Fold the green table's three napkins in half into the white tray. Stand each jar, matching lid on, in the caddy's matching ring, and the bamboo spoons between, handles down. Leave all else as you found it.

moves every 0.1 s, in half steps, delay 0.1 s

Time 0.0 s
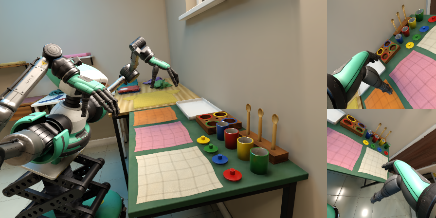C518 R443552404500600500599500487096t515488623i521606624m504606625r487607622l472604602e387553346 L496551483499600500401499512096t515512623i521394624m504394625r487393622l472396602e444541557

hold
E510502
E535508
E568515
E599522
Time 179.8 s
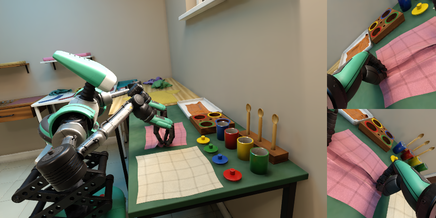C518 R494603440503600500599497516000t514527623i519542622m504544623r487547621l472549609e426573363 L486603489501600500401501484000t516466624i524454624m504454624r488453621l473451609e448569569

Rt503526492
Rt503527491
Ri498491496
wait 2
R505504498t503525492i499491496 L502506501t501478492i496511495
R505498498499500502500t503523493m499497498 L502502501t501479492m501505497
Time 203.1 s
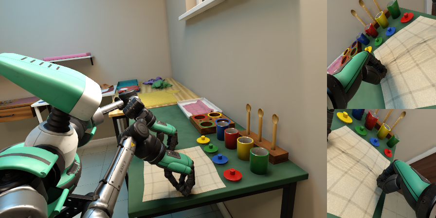C518 R504603369504600500599496516000t515537623i522545624m504543624r487547622l472549609e456574284 L496604419502600500401502484000t515461622i524456624m504456623r488453622l473451610e449567498

Lm500504498
Rt502518494i499491496m500499499r500502500l500501500 Lt502484494i495508496m500502499r500499500l500499500
R500506500t501512497i500498498m500504500r500504500l500503500 L498506499t501490498i497501499m500497500r500497500l500497500
Rt500499501i501510501m499514502r500510500l500509500 Lt501502502i499492501m500488503r500492500l499488501
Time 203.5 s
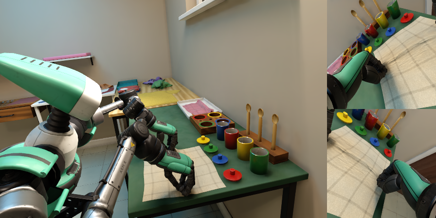C518 R504603368504600501599496516000t515538623i521546624m504543624r487547622l472549609e455574284 L496604418503600500401503484000t515460622i523455624m504456623r488453622l473451610e449567498

R500506500t500494502i500511501m499512502r500512500l500512500 L497506501t501506502i501487501m500486502r500488500l499485501
Rt500496502i500510501m500509501r500508500l500506500 Lt501505502i500488501m500489501r500492500l500494500
R498508499t500493502i499512501m500509501r500506500l500505500 L498506499t501510502i500485501m500485501r500492500l500495499
Rt500491501i499508500m501510500r500504500l500505500 Lt501510502m500488501l501498499
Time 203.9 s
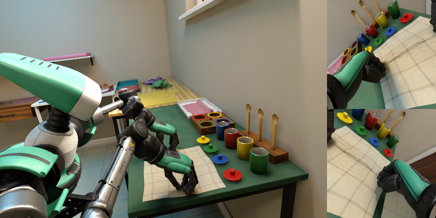C518 R504603369504600501599496516001t515538623i522555625m503554625r487558622l472560609e455573283 L495604418503600500401503484000t514460623i521445625m504446624r488442621l472438610e449567498

R496508498t500483501i499512499m500512500r500509500l500509500 Lt501518501i500485499m500484500r500491500l500491499
Rt501479501i499512499m500511500r500509500l500509500 L498506499t501522501i499485499m501484500r500491500l500492500
Rt501477502i500511500m500509501l501507500 Lt501524501i499486499m500485500l500493500
Rt500479502i500503501m500507501 Lt500522502i500496501m500490501r500497500
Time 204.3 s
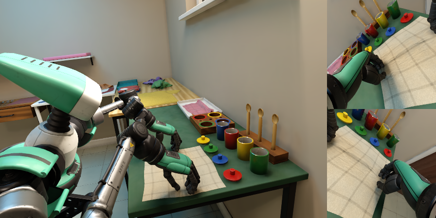C518 R504603368504600501599496516018t515534622i521568625m504567625r487566622l472568609e455574283 L495604418503600500401503484021t515466622i521430624m504431624r488434621l472432609e449567498

Rt500481502i501498501m500503500 Lt500508502i500499501r500498500l500498500
Rt500500501i500499500m500498500r500498500l500498500 Lt500489499i500507500m500505500
Rt501513498i500495499m500494499 Lt501478495i500511499m500510499l500499500
Rt502523494i500491497m500492498 Lt502476493i500512498m500510499
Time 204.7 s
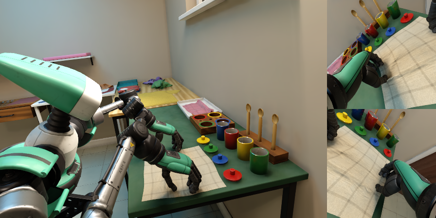C518 R504603368504600501599496515030t516526623i521570625m504572625r487569622l473571609e455573283 L495603418503600500401502484035t515473623i521425625m504422625r488430621l472428609e449567498

Rt502522493m500494498
Rt501515496i500494499m500495499r500498500l500498500 Lt499518505i500496501m500502501r500501500l500501500
Rt498486506i500504503m500500502r500497500l500497500 Lt498518507i500496502m500497501r500503500l500503500
Rt498486507i500503503m500499502r500495500l500495500 Lt498513506i500499502r500505500l500505500
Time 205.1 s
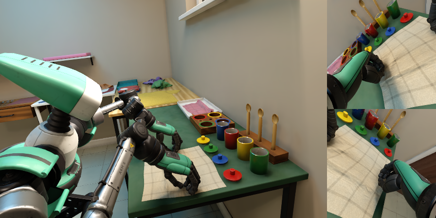C518 R504603368504600500599496516000t517548617i521562623m504565623r487567622l473569609e455574283 L495604418503600500401503484006t517454618i521435623m504429624r488429621l473428609e449567498

Rt498490505i500500501m500498501r500495500l500495500 L498506499501500503500t499503502r500505500l500505500
Rt499498502i500497501m500496501r500495500l500495500 L500508500t499502502i500503501r500505500l500505500
R502510501i500496500m500495500r500495500l500495500 L500510500t499501501i501505500r500505500l500505500
Rt499500501i500496500m500495500r500495500l500495500 L502512501t499500501i501506500r500505500l500506500
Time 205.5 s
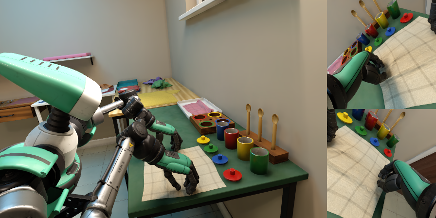C518 R504603368505600501599495516009t516539623i521562625m504564625r487561622l472563609e455573283 L495603418503600500401503484020t516465623i520433626m504426625r488435621l473433609e449567497

R502512501t499501501i500494500m500494500r500495500l500495500 Lt499499501i500507500r500505500l500506500
R504514500t500501501m500495500r500495500l500495500 L502512501i500502499r500505500l500506500
Ri500495500m500495500r500495500l500495500 L504514502t499497500r500505500l500506500
R506512501t500497500i500494500m500494500r500494500l500494500 Lt499496500r500505500l500506500
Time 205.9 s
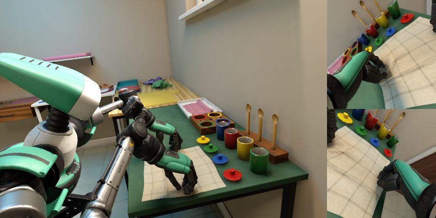C518 R504602369505600501599495516002t515540624i521556626m504558626r487555622l472557609e455573283 L495603418503600500401503484018t516464624i521435627m504426625r488441622l472441609e449567497

Ri500494500m500495500r500494500l500494500 L506512502t499496500r500505500l500506500
Ri500493499m500494500r501495500 Lr500505500l500506500
Rm500494499 Lt499494499i500499500r500505500l500505500
Ri500498499m500499499 Lt500496498r500495500l499498500
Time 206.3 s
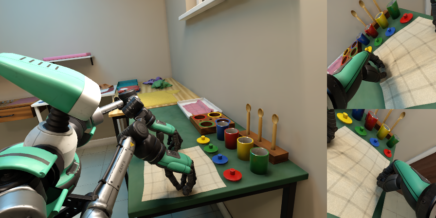C518 R504602369504600501599496516000t516538624i521550626m504552626r487548622l472550609e456574284 L495603418502600500401502485017t516463625i521436625m504426625r488447622l472448610e449567497

Rt501511497i499495498m500497498 L506512502t501486495i500506499m500503500r500487500l500485499
Rt502520493i499490496m501495497 L506510502t502477491i499511497m500505499
Rt503526489i498487494m501494497 L506510502t503472488i499513496m500507498
Lt502482491m500505499r500498500
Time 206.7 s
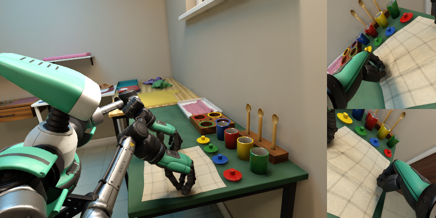C518 R504603369504600501599496516000t515539624i521547625m504548624r488547622l472549609e456574284 L495604418502600500401502485005t516454622i521440624m504428625r488438622l472438609e449568497

L502508501t502487493
R502502501t503523490 L502502501t500510505i500498502m500499502r500503500l500502500
Rm500496498 Lt500509505i500500502m500502502r500505500l500504500
Lt500506504i500501501r500505500l500504500
